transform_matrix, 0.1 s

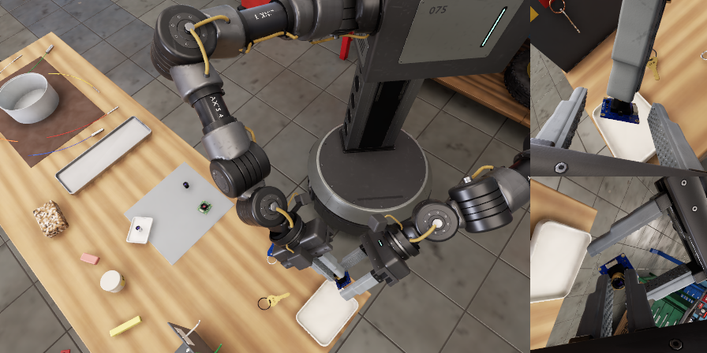R 607 -319 140, 44 63 -64, -10 74 66, 13. L 620 -300 122, 38 -78 -50, -81 -2 -59, 60. Camera 759 -419 819, -49 -4 -87, 4 100 -6
right matrix: -0.892 -0.101 0.441 0.607 0.227 0.743 0.630 -0.319 -0.391 0.662 -0.639 0.140; gripper: 0.013
left matrix: -0.450 -0.808 0.379 0.620 -0.627 -0.016 -0.779 -0.300 0.635 -0.589 -0.500 0.122; gripper: 0.060

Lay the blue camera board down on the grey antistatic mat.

right matrix: -0.891 -0.135 0.433 0.597 0.185 0.762 0.620 -0.336 -0.414 0.633 -0.654 0.153; gripper: 0.009
left matrix: -0.450 -0.808 0.380 0.612 -0.627 -0.016 -0.779 -0.281 0.635 -0.589 -0.500 0.133
